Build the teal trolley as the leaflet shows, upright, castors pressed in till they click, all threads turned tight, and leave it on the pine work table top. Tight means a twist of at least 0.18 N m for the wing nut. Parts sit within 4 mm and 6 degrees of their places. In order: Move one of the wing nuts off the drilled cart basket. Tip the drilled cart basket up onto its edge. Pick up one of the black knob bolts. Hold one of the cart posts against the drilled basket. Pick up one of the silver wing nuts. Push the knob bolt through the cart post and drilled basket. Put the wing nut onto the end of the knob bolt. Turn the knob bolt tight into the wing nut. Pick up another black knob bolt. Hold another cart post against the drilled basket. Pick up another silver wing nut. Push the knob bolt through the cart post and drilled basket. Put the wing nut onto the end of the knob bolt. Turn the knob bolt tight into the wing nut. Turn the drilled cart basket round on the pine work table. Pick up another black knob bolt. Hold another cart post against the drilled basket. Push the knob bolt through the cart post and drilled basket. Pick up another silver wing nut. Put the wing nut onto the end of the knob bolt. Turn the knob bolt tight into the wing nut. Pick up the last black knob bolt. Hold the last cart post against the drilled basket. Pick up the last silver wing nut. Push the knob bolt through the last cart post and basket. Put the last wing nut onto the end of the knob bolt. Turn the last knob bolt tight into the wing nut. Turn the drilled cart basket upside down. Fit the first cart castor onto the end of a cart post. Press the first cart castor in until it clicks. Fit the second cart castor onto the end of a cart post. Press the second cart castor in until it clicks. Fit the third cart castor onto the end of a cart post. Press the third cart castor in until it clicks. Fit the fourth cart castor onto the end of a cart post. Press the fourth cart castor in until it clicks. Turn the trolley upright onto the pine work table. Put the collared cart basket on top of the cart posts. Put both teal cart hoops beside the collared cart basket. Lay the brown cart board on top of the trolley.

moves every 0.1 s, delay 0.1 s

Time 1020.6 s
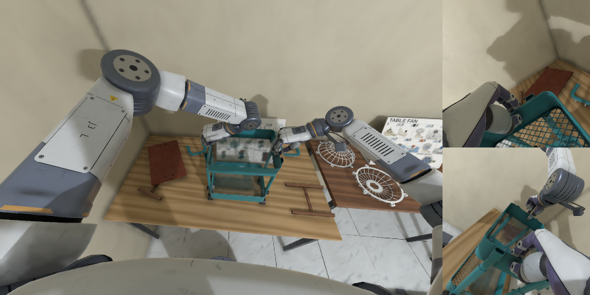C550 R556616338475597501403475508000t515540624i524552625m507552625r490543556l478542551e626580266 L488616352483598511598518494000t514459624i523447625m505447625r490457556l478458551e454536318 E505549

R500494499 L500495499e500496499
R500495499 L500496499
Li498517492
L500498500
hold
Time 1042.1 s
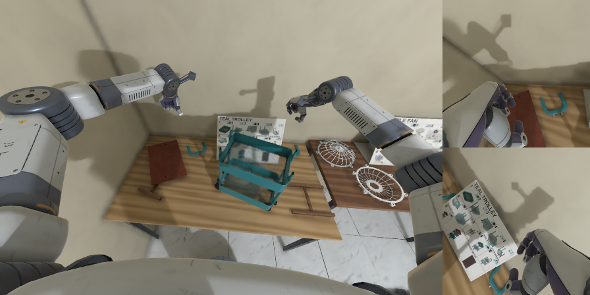C550 R584609390513599505473499596015t517525605i518567606m506544573r490540565l478539559e612571288 L442610398511599494552489415019t517477606i517429608m506457574r490460566l479461559e403550310 E505549

R506505541500517493500 L459505528505512505500
R508507536501516493500 L463506527505511506500
R509508531501514493500 L467505525504509506500
R508506522501510494500 L477503519503506504500
R506505513501506496500 L486501512502504503500
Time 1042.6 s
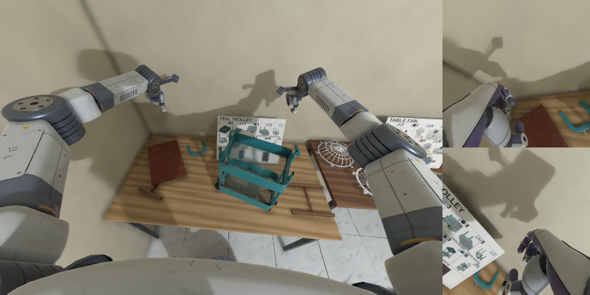C550 R588611407523597500498501600020t517523607i517572608m506544574r490540566l478539560e594567301 L424612411502600498537498407020t517477607i517428608m506457574r490460566l478461560e403554310 E505549

R504503505501503498500 L495501505e504499502
Le502498502
hold
L500500500
hold
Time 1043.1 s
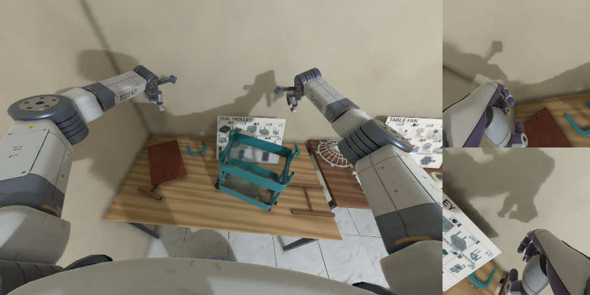C550 R590612409526597500502500600020t517523607i517572608m506544574r490540566l478539560e588566304 L421613413500600500534500406020t517477607i517428608m506457574r490460566l478461560e405554311 E505549

hold
R499500500
L500500500
L500501501
L500501501
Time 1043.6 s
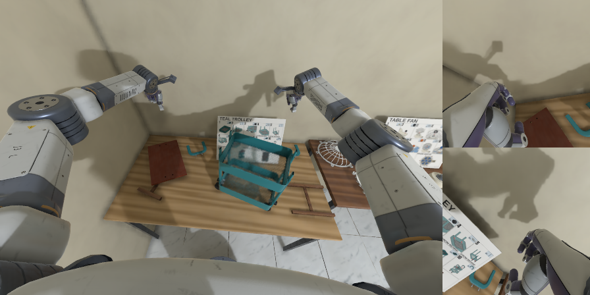C550 R589612410526597500502500600020t517523607i517572608m506544574r490540566l478539560e589566304 L421613413500600500534500406020t517477607i517428608m506457574r490460566l478461560e405554311 E505549

hold
hold
B500496500
B500485500
B500469500
B500455500
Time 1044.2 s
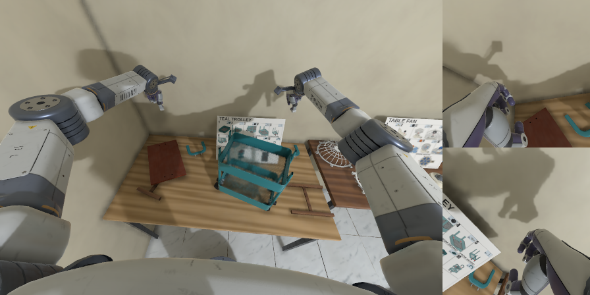C550 R590612409526596500502500600020t517523607i517572608m506544574r490540566l478539560e590566304 L422613413501600500534499406020t517477607i517428608m506457574r490460566l478461560e407554311 E505549

B500447500
B500446500
B500451500
B500461500
B500477500
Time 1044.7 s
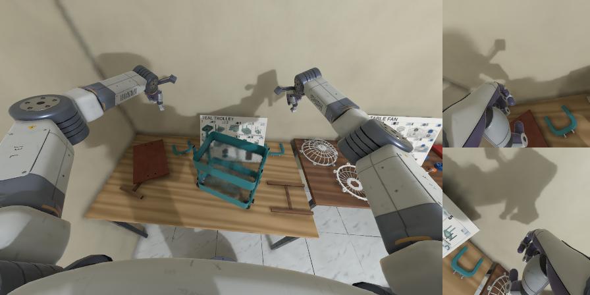C550 R589612410525597500502500600020t517523607i517572608m506544574r490540566l478539560e587566304 L421612413500600500534500406020t517477607i517428608m506457574r490460566l478461560e403554311 E505549

hold
hold
hold
hold
hold
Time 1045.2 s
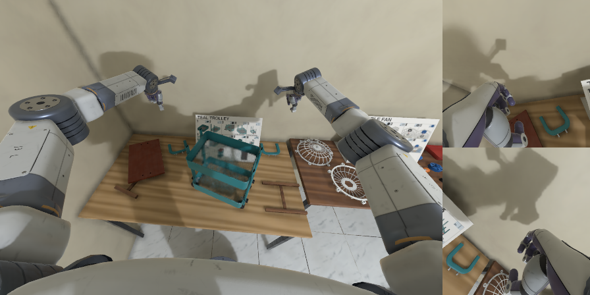C550 R590612409526597500502500600020t517523607i517572608m506544574r490540566l478539560e589566304 L421613413500600500534500406020t517477607i517428608m506457574r490460566l478461560e406554311 E505549

hold
hold
hold
hold
R499500500
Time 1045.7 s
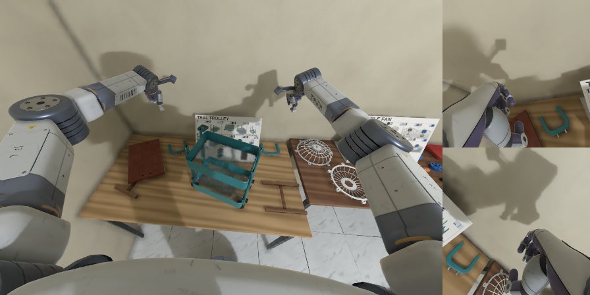C550 R589612409526597500502500600020t517523607i517572608m506544574r490540566l478539560e589566304 L421613413500600500534500406020t517477607i517428608m506457574r490460566l478461560e405554311 E505549

R501503500 L501502500
R501507500e500506500 L501506500e500506500
R501510500e500511500 L501510500e500511500
R500513500e501514500 L500514500e499515500
R499516501e500516500 L499517501e500517500
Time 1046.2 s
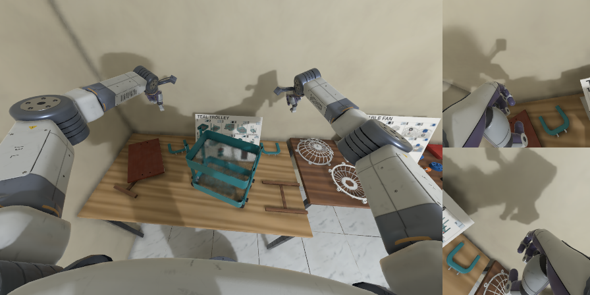C550 R589612410526597500502500600020t517523607i517572608m506544574r490540566l478539560e588566304 L421613413500600500534500406020t517477607i517428608m506457574r490460566l478461560e405554311 E505549

R500520500e500520500 L499520500e500520500
R500523500e499521500 L500522500e500521500
R501524500e499521500 L501524500e501520500
R500522500e500521500 L501523500e501520500
R500521500e500521500 L500521500e500521500
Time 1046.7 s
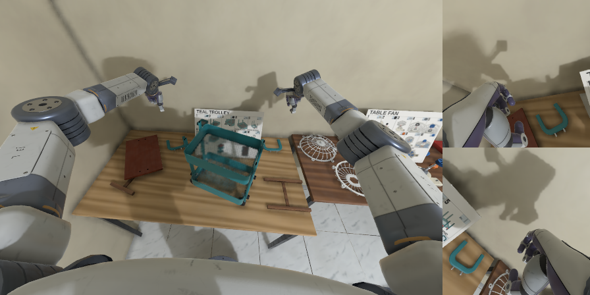C550 R590614410526597499502500600020t517523607i517572608m506544574r490540566l478539560e588567304 L421615413500600500534500406020t517477607i517428608m506457574r490460566l478461560e405555311 E505549

R500519500e500519500 L499519500e500520500
R500517500e500518500 L499517500e500518500
R500518500e500518500 L500518500e500518500
R500519500e500518500 L501518500e500518500
R500519500e500518500 L500518500e500518500
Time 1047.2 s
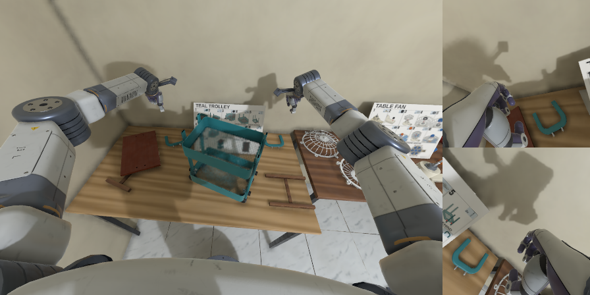C550 R590614409526597500502500600020t517523607i517572608m506544574r490540566l478539560e588567304 L421615413500600500534500406020t517477607i517428608m506457574r490460566l478461560e405555311 E505549

R500517500e500518500 L500517500e500517500
R500516500e500517500 L500517500e500517500
R500516500e500517500 L500516500e500517500
R500517500e500517500 L500517500e500518500
R500517500e500517500 L500517500e500517500
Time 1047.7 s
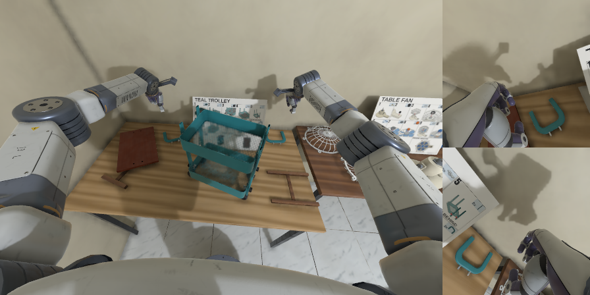C550 R590614409526597500502500600020t517523607i517572608m506544574r490540566l478539560e588567304 L421615413500600500534500406020t517477607i517428608m506457574r490460566l478461560e405555311 E505549

R500518500e500517500 L500518500e500517500
R500518500e500517500 L500517500e500517500
R500518500e500518500 L500518500e500517500
R500516500e500518500 L500517500e500517500
R500517500e500517500 L500517500e500518500
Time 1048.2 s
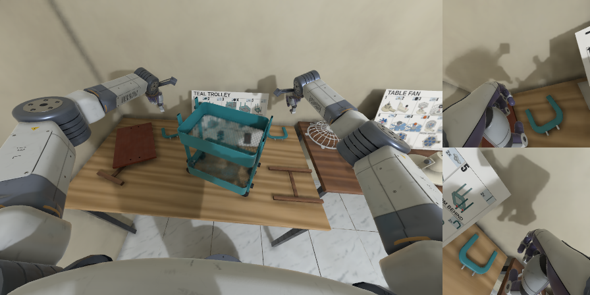C550 R590614409526597500502500600020t517523607i517572608m506544574r490540566l478539560e588567304 L421615413500600500534500406020t517477607i517428608m506457574r490460566l478461560e405555311 E505549

R500517500e500517500 L500517500e500517500
R500518500e500518500 L500518500e500518500
R500518500e500518500 L500518500e500518500
R500517500e500517500 L500517500e500517500
R500516500e501516500 L500515500e500516500
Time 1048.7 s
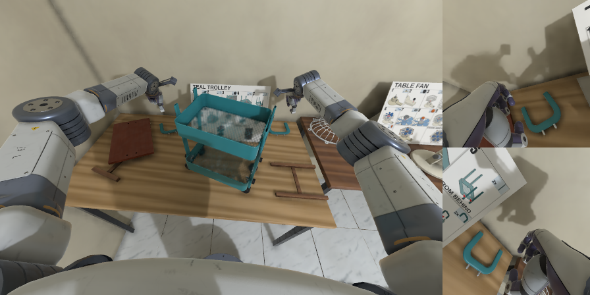C550 R590614409526597500502500600020t517523607i517572608m506544574r490540566l478539560e588568304 L421615413500600500534500406020t517477607i517428608m506457574r490460566l478461560e405556311 E505549

R500519500e500519500 L500519500e500519500
R500520500e500520500 L500521500e500520500
R500520500e500520500 L500521500e500520500
R500518500e500519500 L500518500e500519500
R500517500e500517500 L500516500e500517500
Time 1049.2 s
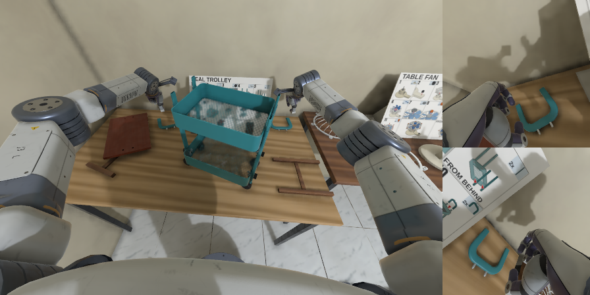C550 R590614409526597500502500600020t517523607i517572608m506544574r490540566l478539560e588568304 L421615413500600500534500406020t517477607i517428608m506457574r490460566l478461560e405556311 E505549

R500519500e500518500 L500518500e500518500
R500519500e500519500 L500519500e500519500
R500519500e500519500 L500520500e500519500
R500518500e500518500 L500518500e500518500
R500517500e500517500 L500517500e500517500
